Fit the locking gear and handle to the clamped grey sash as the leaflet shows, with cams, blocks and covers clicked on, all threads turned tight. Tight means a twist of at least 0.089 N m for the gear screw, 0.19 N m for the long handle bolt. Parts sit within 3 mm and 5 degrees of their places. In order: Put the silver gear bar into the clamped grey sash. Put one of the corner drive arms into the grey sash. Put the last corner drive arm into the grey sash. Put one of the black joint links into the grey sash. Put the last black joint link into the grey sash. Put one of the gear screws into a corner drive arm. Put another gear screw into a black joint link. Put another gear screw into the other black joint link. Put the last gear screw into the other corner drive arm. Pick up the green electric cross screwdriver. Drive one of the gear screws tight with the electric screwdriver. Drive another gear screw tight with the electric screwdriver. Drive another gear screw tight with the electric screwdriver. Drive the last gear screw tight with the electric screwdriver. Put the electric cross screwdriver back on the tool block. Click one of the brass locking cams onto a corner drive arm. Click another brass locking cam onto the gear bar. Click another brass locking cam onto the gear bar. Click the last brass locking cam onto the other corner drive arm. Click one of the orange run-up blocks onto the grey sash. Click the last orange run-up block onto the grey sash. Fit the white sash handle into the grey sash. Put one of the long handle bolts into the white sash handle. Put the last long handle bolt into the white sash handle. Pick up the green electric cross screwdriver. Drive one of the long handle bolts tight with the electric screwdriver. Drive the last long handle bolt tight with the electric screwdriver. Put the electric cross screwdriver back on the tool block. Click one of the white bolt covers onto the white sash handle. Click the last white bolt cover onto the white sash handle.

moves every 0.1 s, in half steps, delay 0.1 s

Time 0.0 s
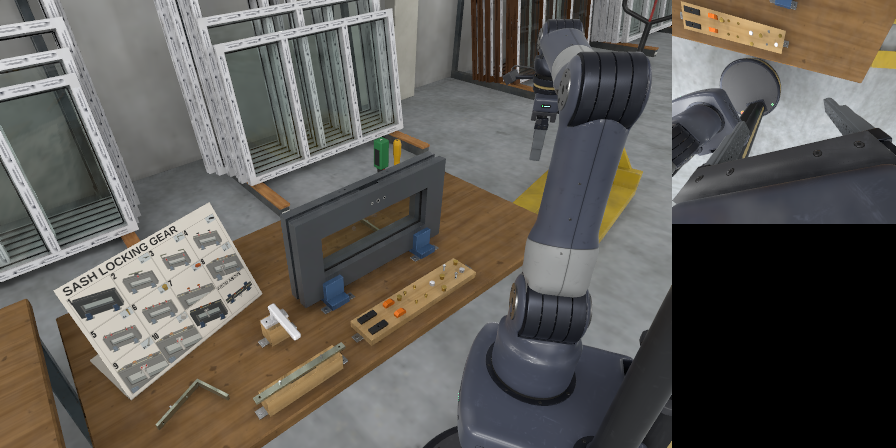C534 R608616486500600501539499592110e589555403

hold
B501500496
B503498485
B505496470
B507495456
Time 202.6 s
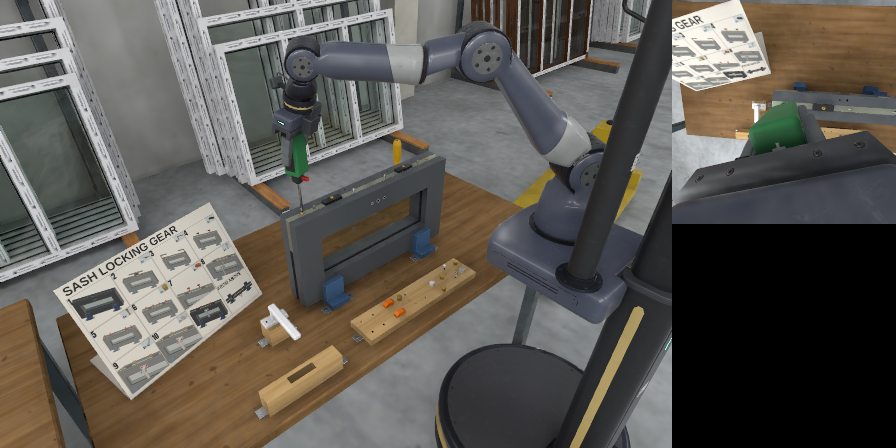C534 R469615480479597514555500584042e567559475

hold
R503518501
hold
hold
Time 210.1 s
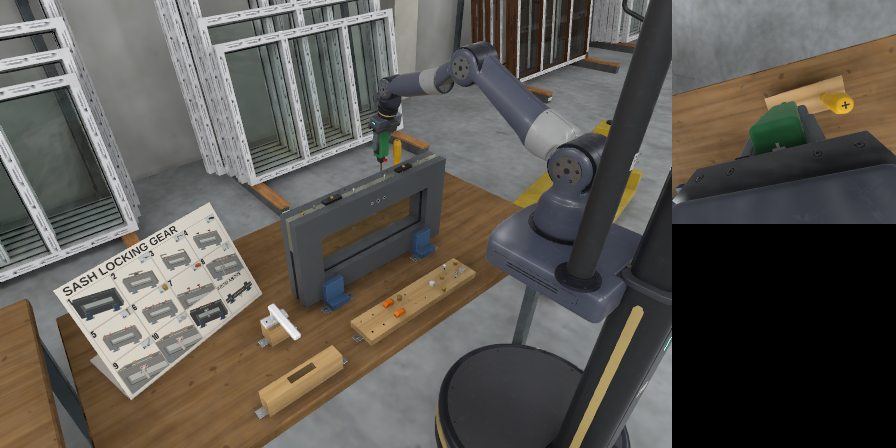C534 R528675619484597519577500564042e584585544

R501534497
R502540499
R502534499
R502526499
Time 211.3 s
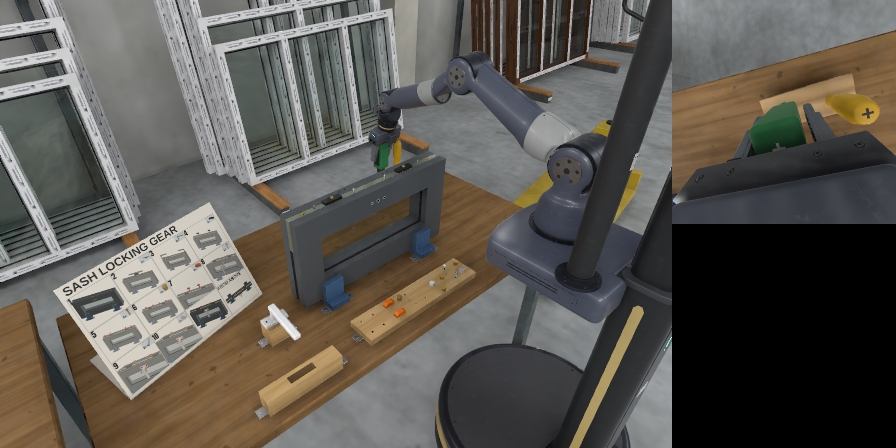C534 R528686619484597519577500564060e582591546

hold
hold
R507470491
R511440485
R514418482
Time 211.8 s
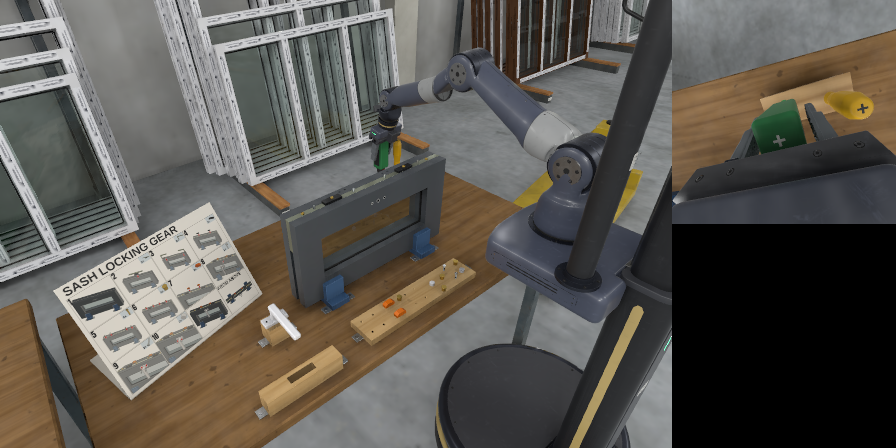C534 R529680618483597520577500564060e584585545

R518418480
R523434481499500498500
R528460478497502497500
R547484467494502496500
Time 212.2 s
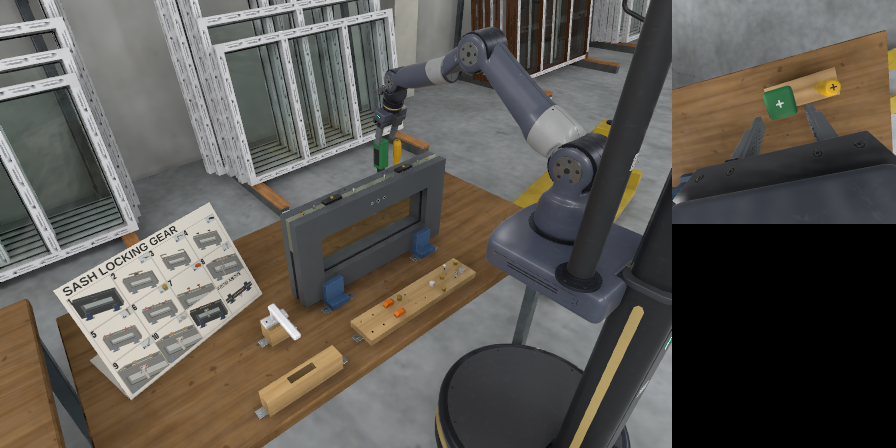C534 R533666614485597519577500563060e588573540

R569500456493500494500
R584510451493500494500
R587516447494502496464
R587520447494502496500
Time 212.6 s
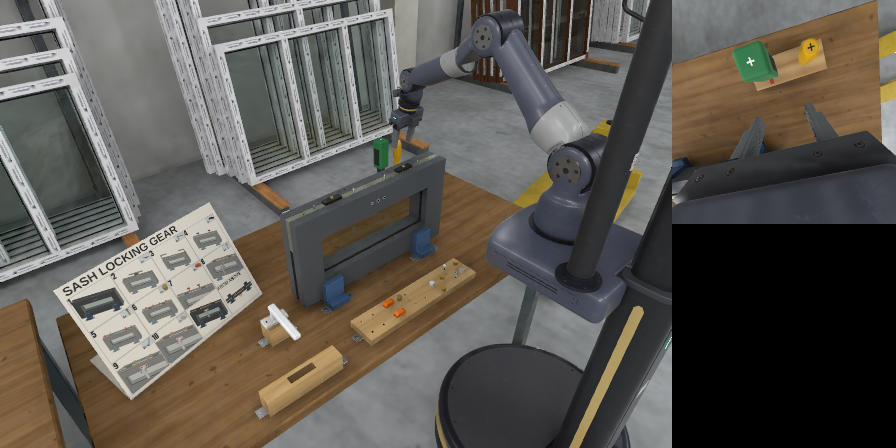C534 R550668603488598515578500563057e595563535

R588526451493502494500
R588536455492500495500
R586542461492500495500
R582550468493502494500
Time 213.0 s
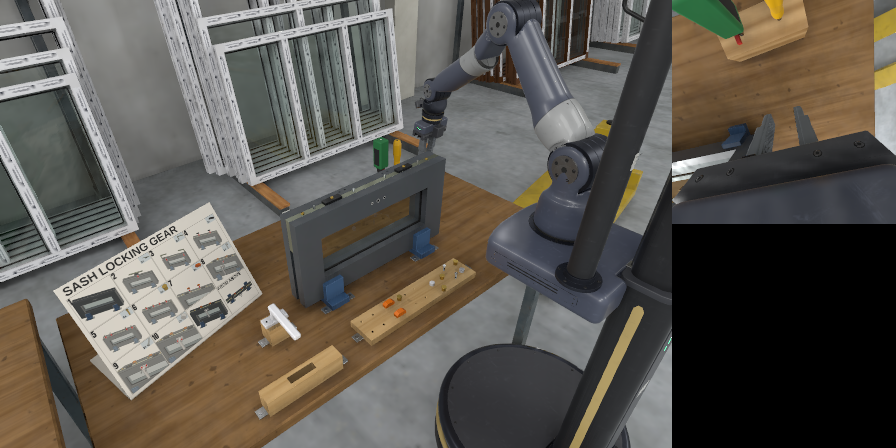C534 R569676594492599509578500562024e602558534

R578560474493502494500
R577568477493502494500
R573566478493502494500
R574562476493500494500
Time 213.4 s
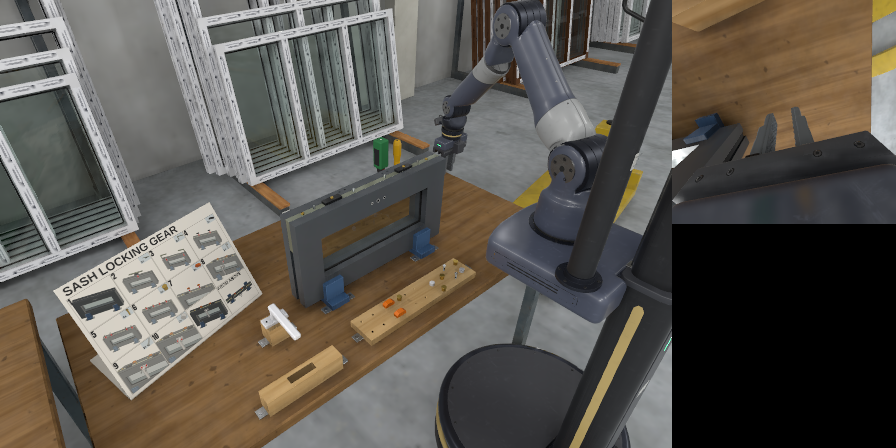C534 R586690588497600504579500561024e607562540

R575558473494500496500
R578554468497502497500
R577548466497502497500
R564534471
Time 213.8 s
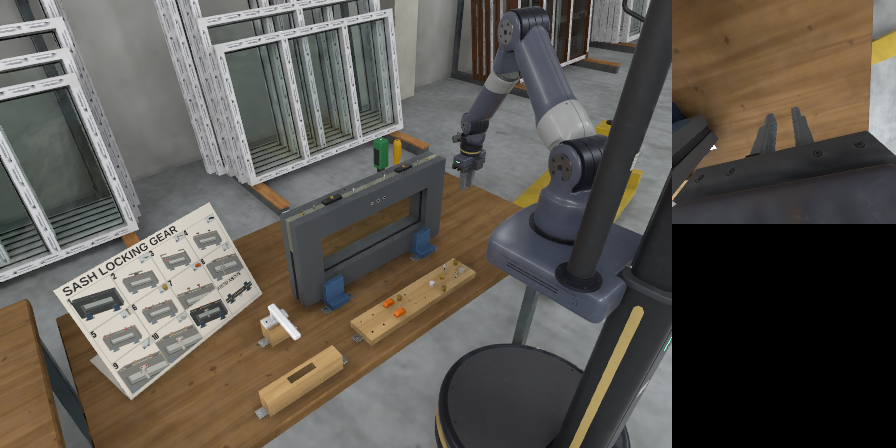C534 R603702582499600501580500561024e613567546

R545524478499500498500
R523512487499500498500
hold
hold
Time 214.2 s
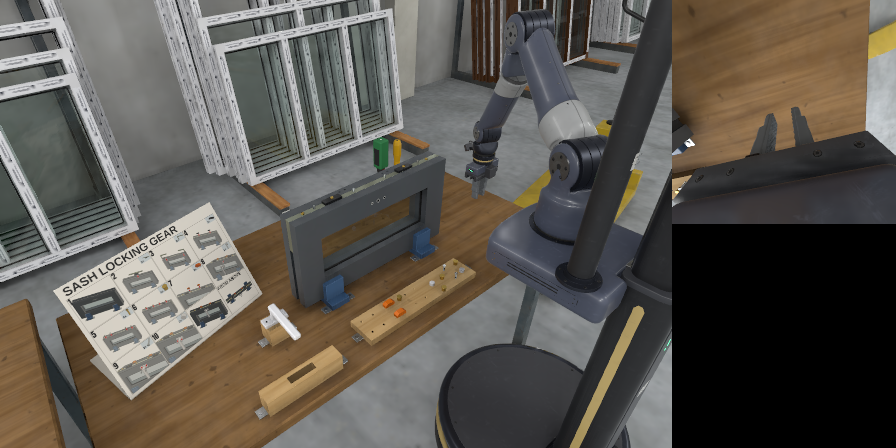C534 R609706579500600500580500561024e616568548

hold
R502498499
hold
B497504500
B491512500
B485522499
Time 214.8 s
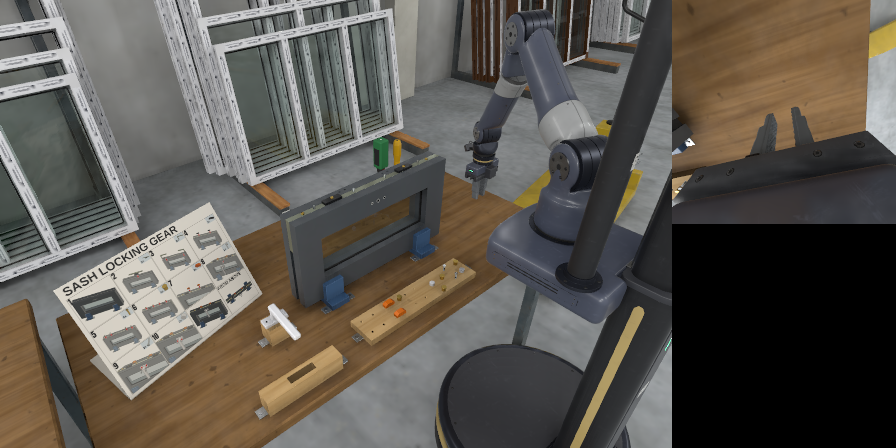C534 R608706577500600500580500561024e616568546

B480530499
B475537499
B470543499
B467548499
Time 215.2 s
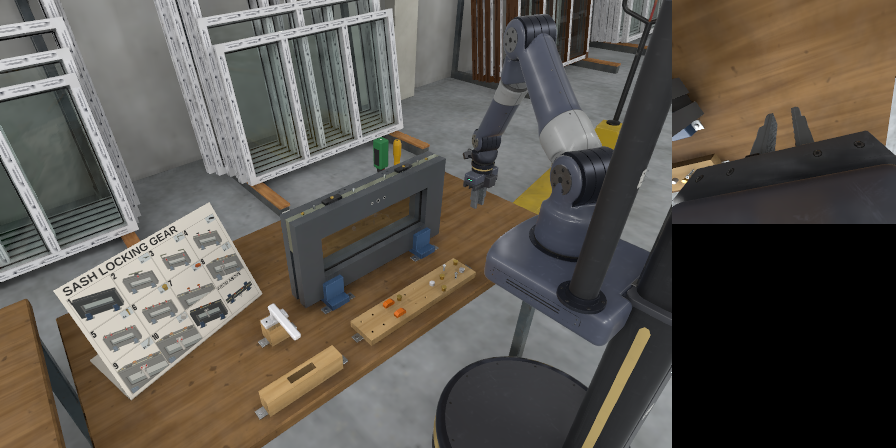C534 R603706559500600500580500560024e610568528

B464552499
B463554499
B463555499
B464553499
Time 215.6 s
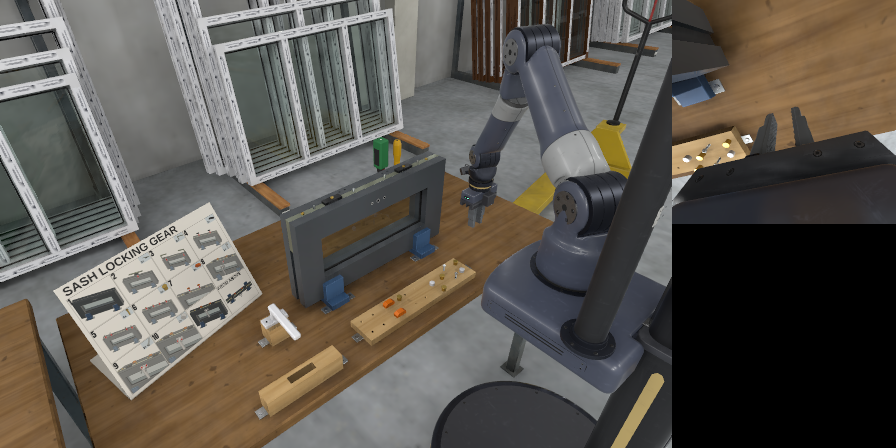C534 R594706531500600500580500560024e601568500

B465550499
B467548498
B471543499
B475536499
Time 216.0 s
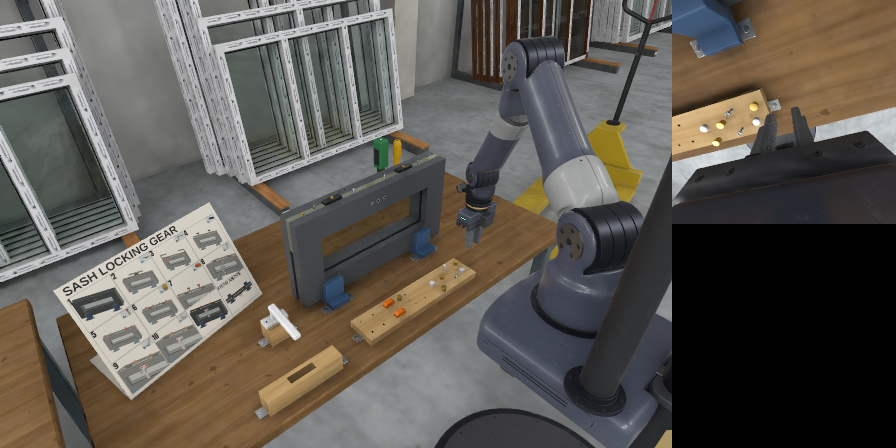C534 R586706507500600500580500560024e593568476

B480529499
B485521499
B491513500
hold
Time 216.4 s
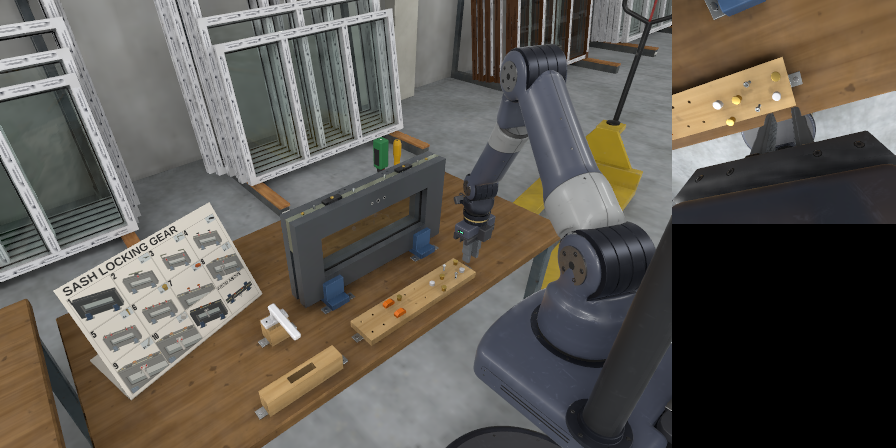C534 R583706495500600500580500560024e590568465

hold
hold
hold
hold
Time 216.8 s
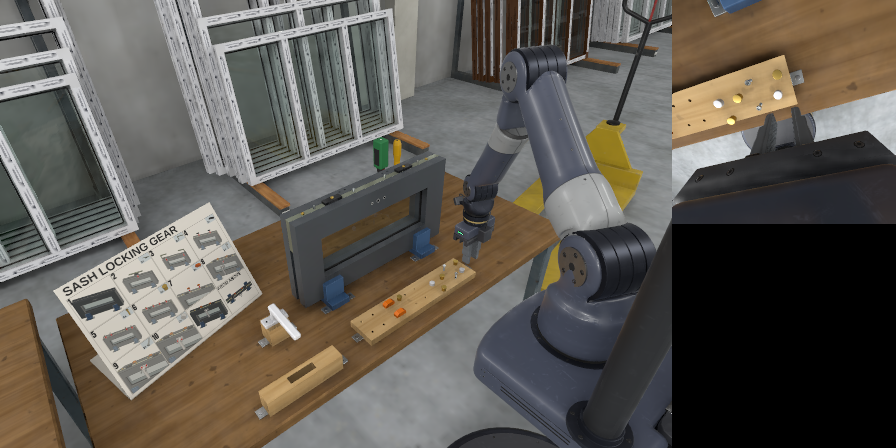C534 R583706496500600500580500560024e590568465

R491500514
R478502532
R473508541
R473514541
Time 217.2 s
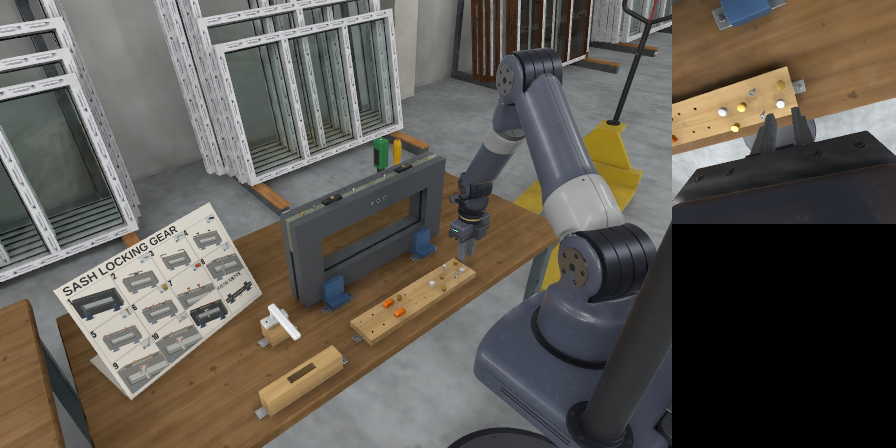C534 R579707502500600500580500560024e587571466

R479518529
R488518518
R497512508
hold
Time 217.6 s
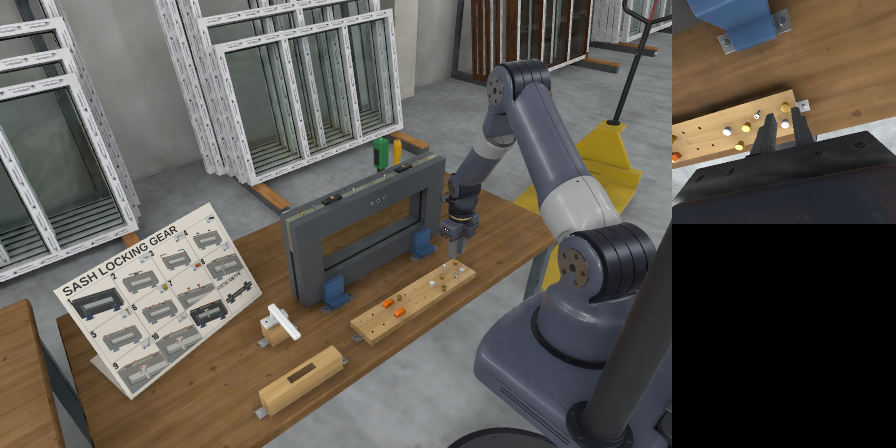C534 R576711506500600500580500560024e585576469

hold
hold
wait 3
R502510499
R503522501500498500500
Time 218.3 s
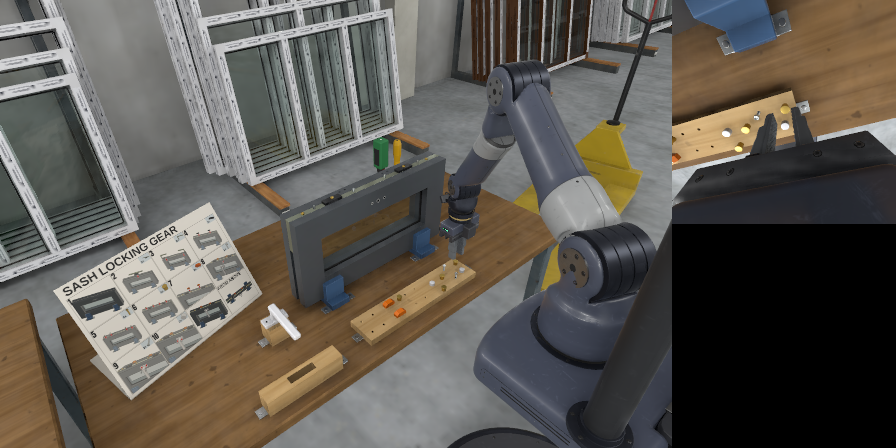C534 R576711507500600500580500560024e585576470

R503524501
R502520499
R501516497
R502510499
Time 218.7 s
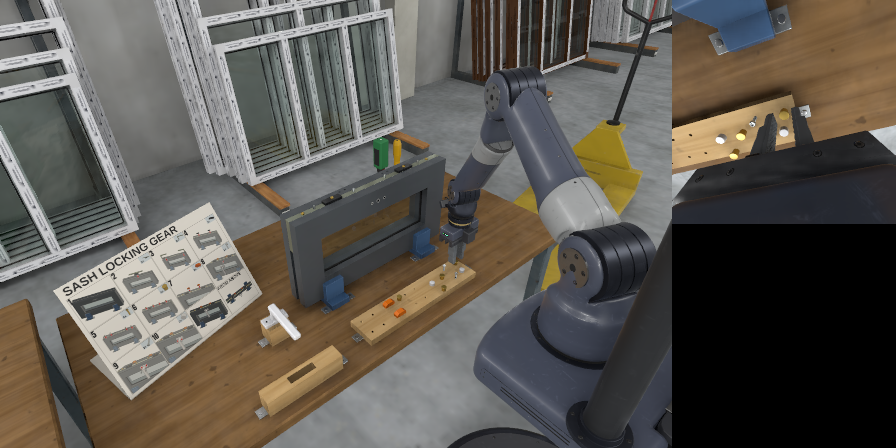C534 R576716507500600500580500560024e585580472

R502506499
R500504500
hold
hold
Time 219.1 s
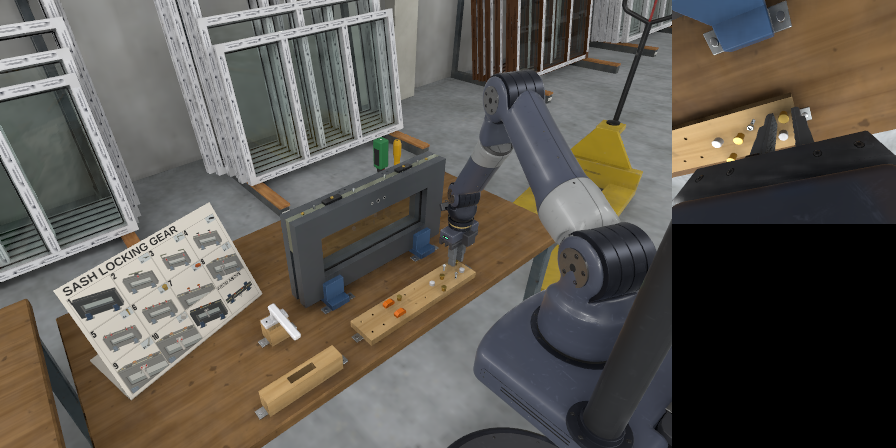C534 R576718507500600500580500560024e585581472

R501498497500500500476
hold
hold
hold
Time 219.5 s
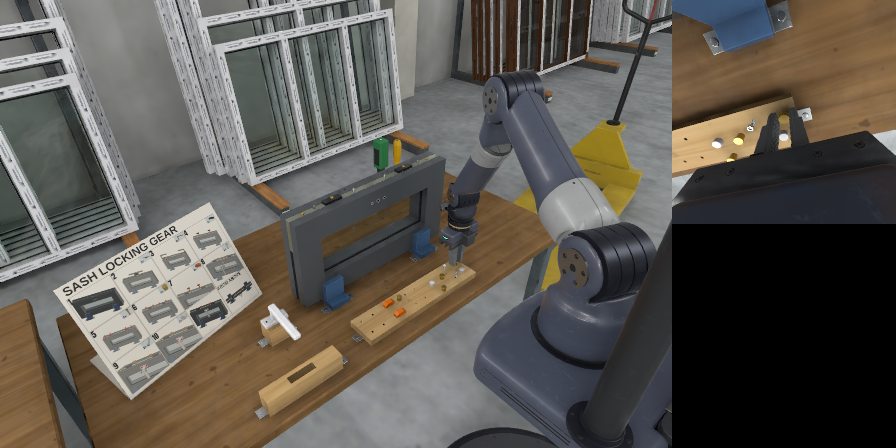C534 R576718507500600500580500560014e585581472

hold
hold
R500468500
R500436500
R496412506
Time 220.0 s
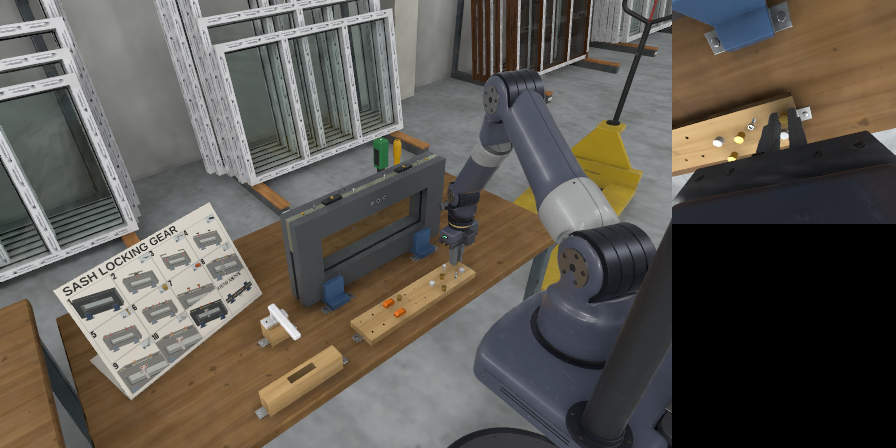C534 R576713507500600500580500560013e586576469

R492400512
R490392513
R490392513
R489394511
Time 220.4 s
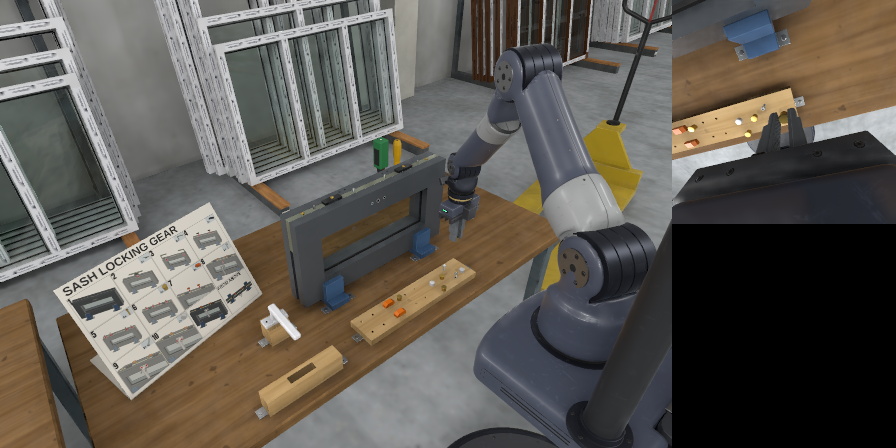C534 R574691510500600500580500560013e587562459

R487394511
R484396515
R480398521
R473400530
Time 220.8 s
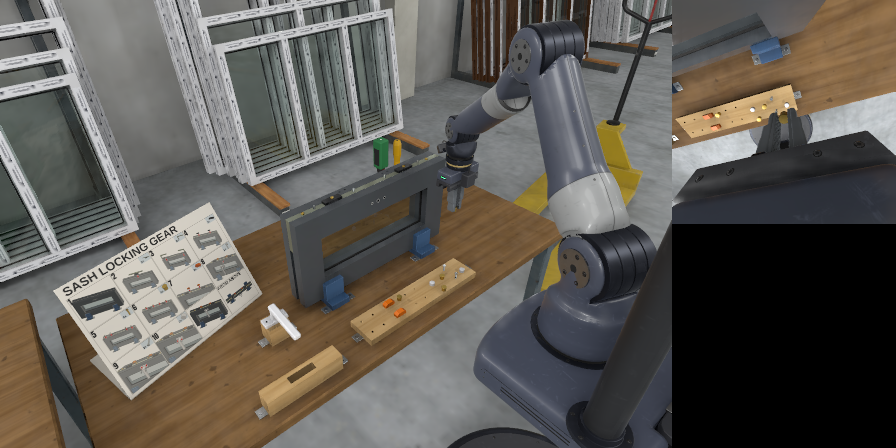C534 R571667513500600500580500560013e589553450

R466408541
R458422553
R452440564
R445462575
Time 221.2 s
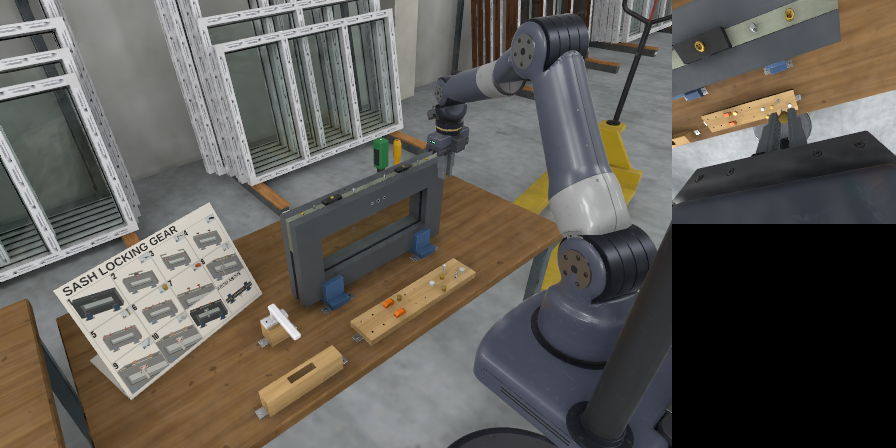C534 R562648523500600500580500560013e586555451

R444480577
R452498566
R467508547
R486506525
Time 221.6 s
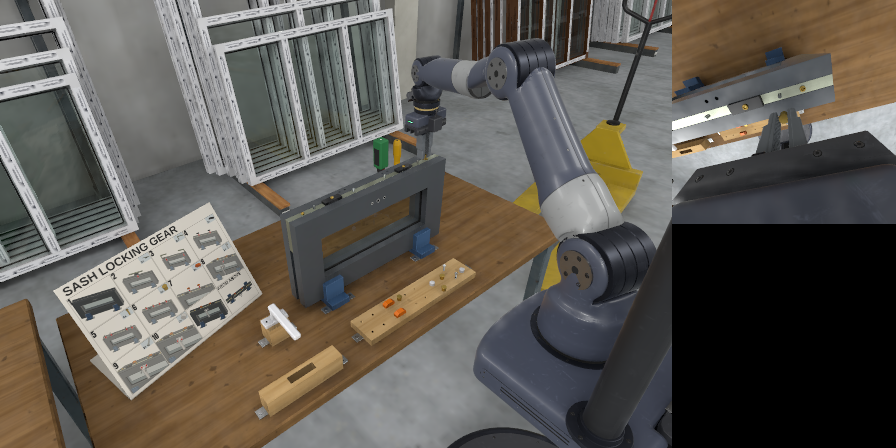C534 R551645539501600499580500560013e579568462

hold
R501498497
hold
hold
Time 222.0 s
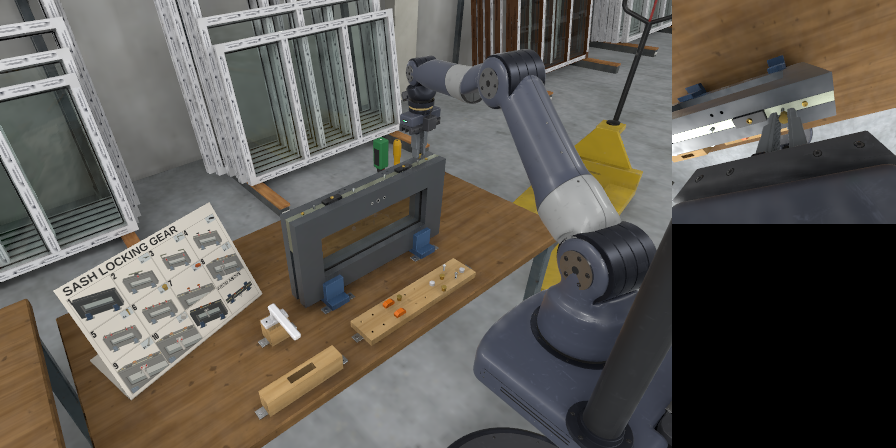C534 R550646540500600500580500560013e579569463

R502500499
hold
R501500502
hold
hold
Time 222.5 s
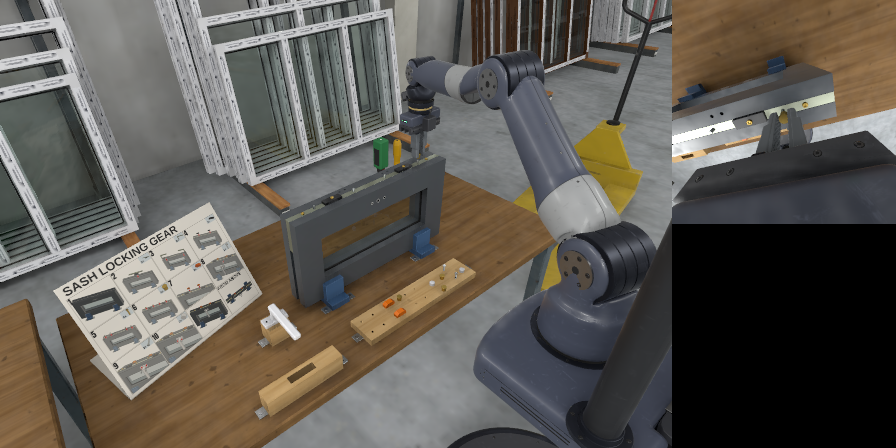C534 R550646541500600500580500560013e579570463

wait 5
R501498497
hold
R500496496
hold
R501498497
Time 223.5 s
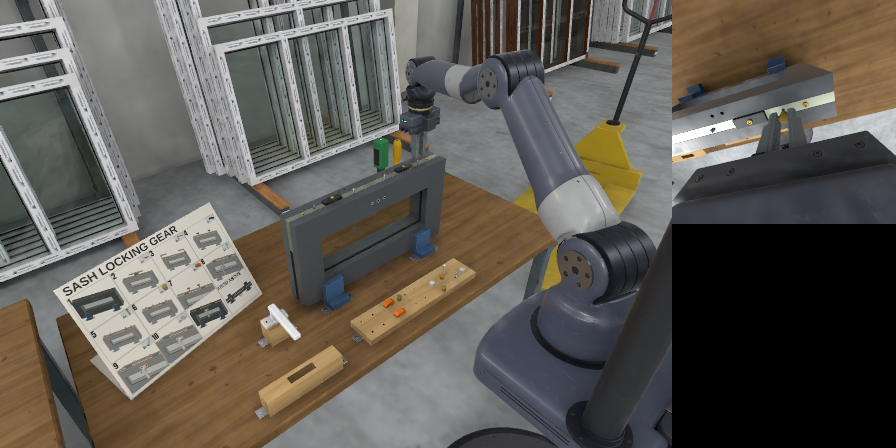C534 R550646541500600500580500560013e579569463

hold
hold
R501502497
R500504496
R499504498
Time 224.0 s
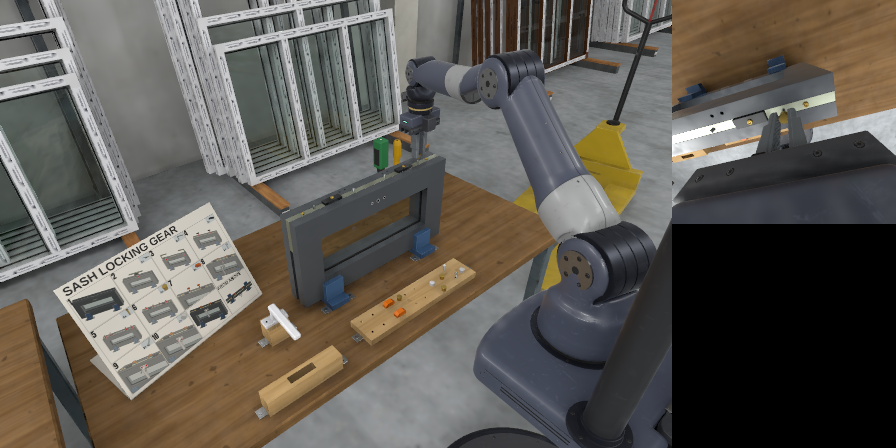C534 R550646540500600500580500560013e579569463

R499504498
R501506497
R501506497
R502504499
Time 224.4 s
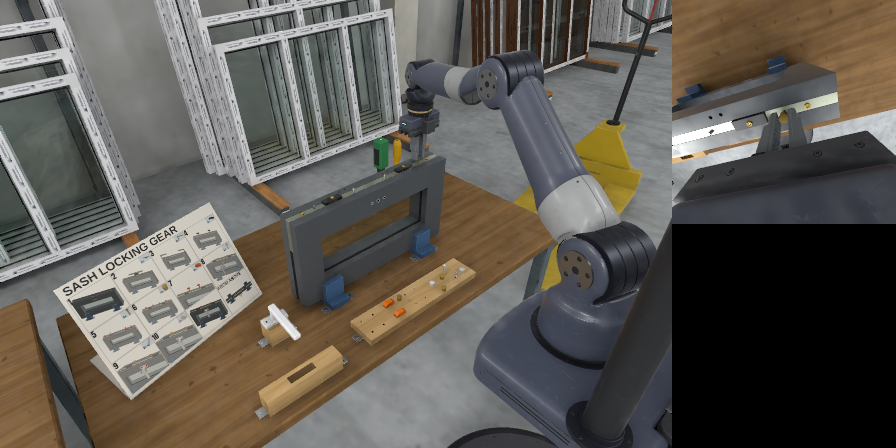C534 R549648540500600500580500560013e579569463

hold
hold
hold
R501502497
R501508497
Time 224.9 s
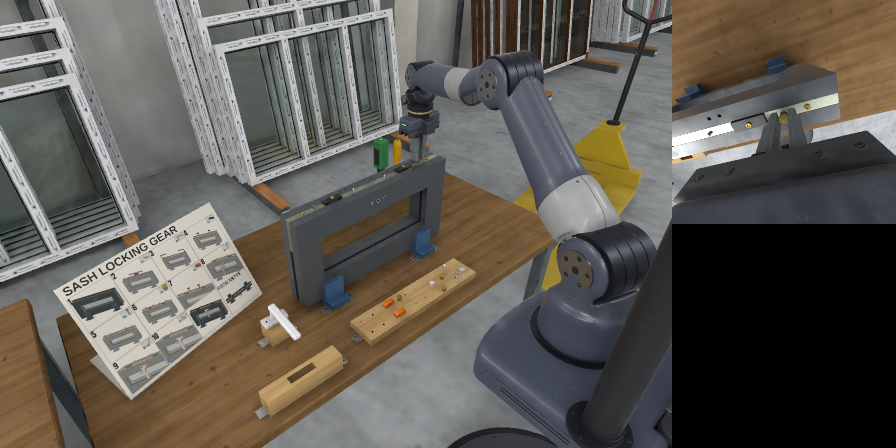C534 R549649540500600500580500560013e579570463

R501512497
R502516499
R502520499
R501526497
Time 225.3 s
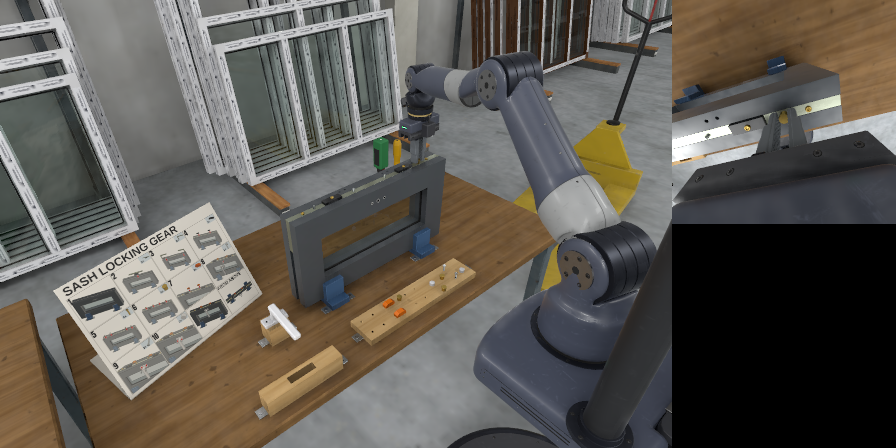C534 R549650540500600500580500560013e579570463

R501530497500500500500
R501534497
R501536497
hold
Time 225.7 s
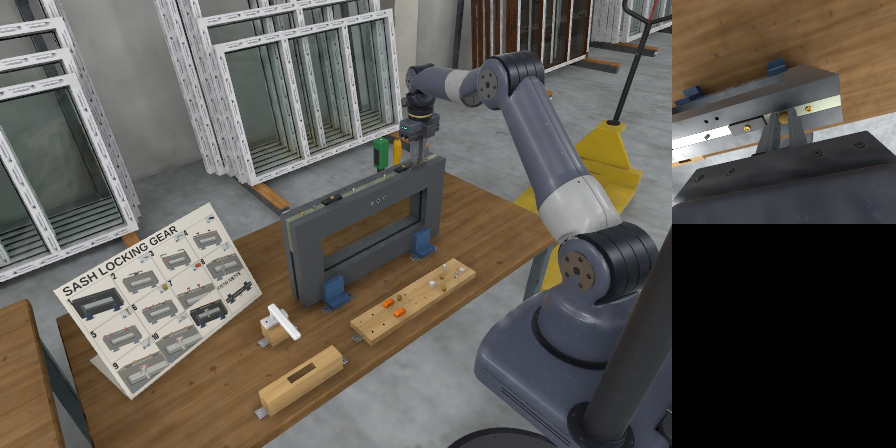C534 R549650540500600502580499560014e579570463

hold
hold
R501518497
R501506497
R501500497
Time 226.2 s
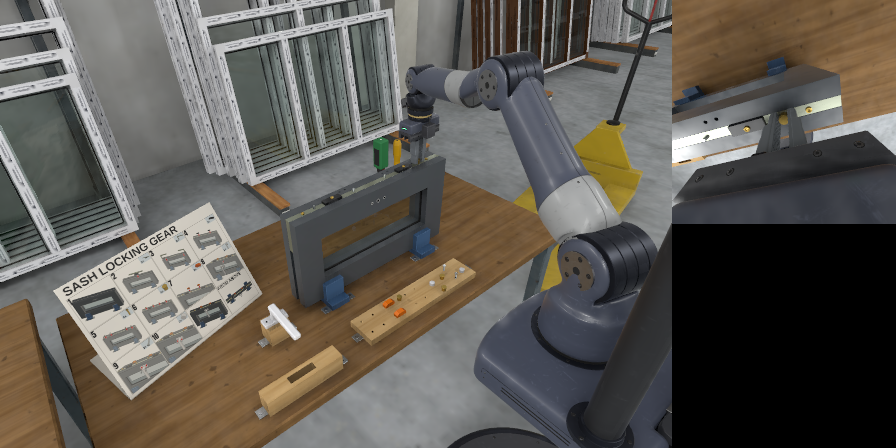C534 R549651540500600501580500560013e579570463

R501494497
hold
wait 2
R501496497
R501498497500500500510
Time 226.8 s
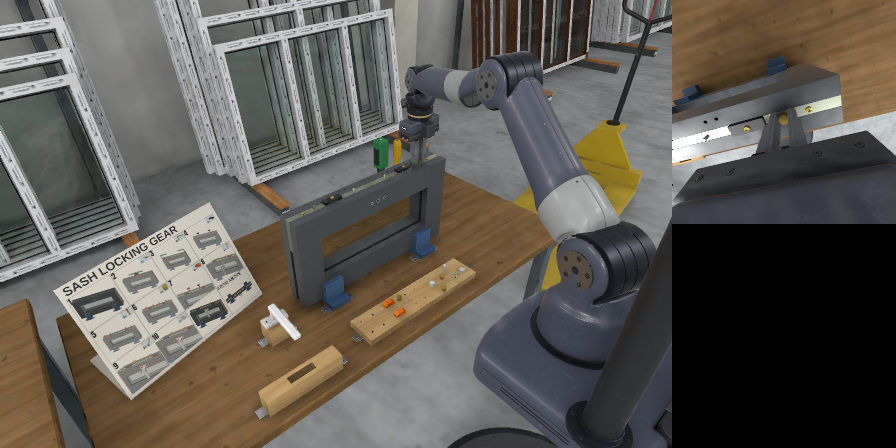C534 R549651540500600500580500560013e579570463

R501500497500500500508
hold
hold
hold
hold
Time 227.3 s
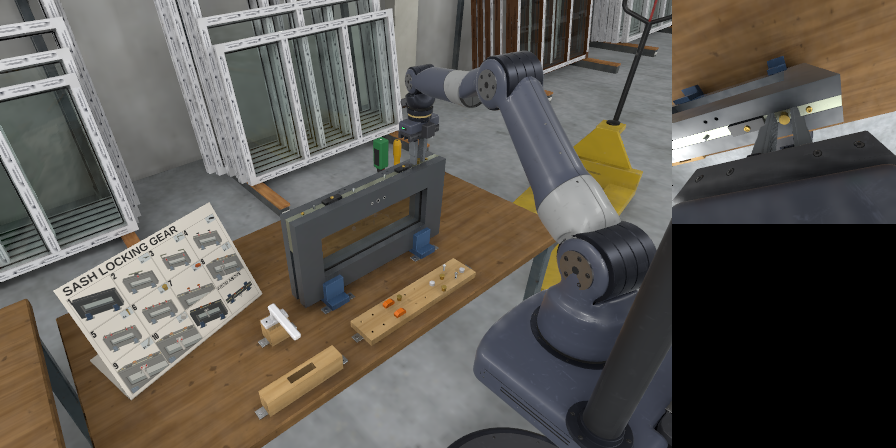C534 R549651540500600500580500560021e579570463

R502476499
R502458495
R505462474
R511478451
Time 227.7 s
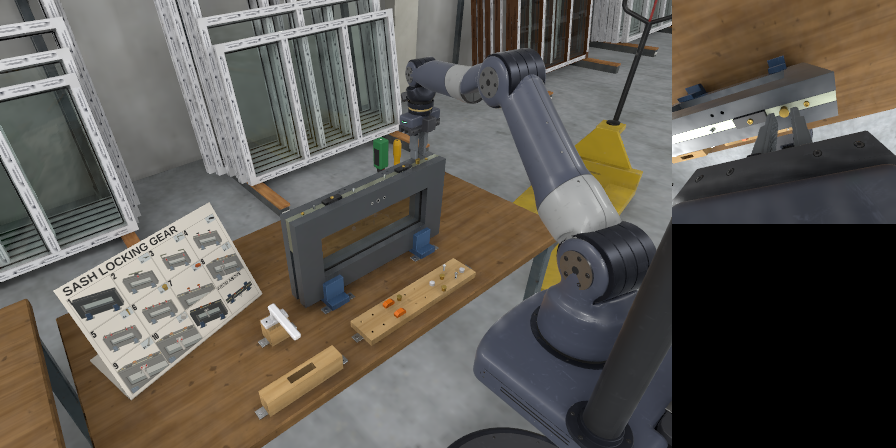C534 R550645538500600500580500560021e579566460

R514492426
R516504408500500500503
R516520402
R515536406
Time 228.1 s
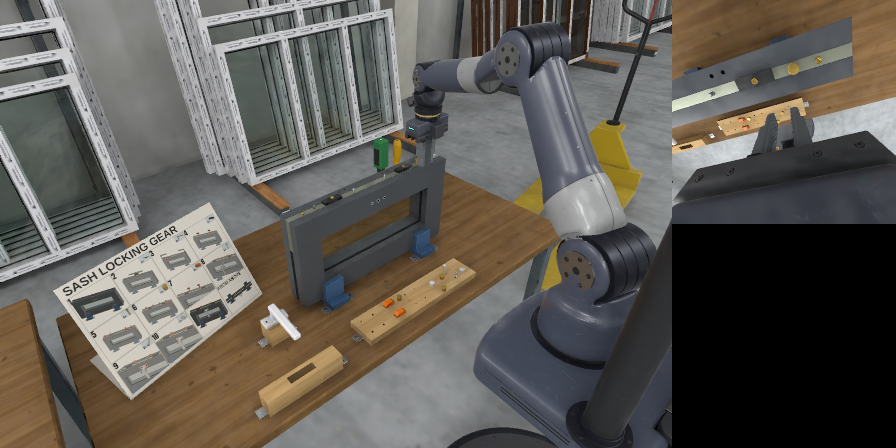C534 R553646520500600501580499560024e583552447

R513552416
R511564423
R511574434
R511582440
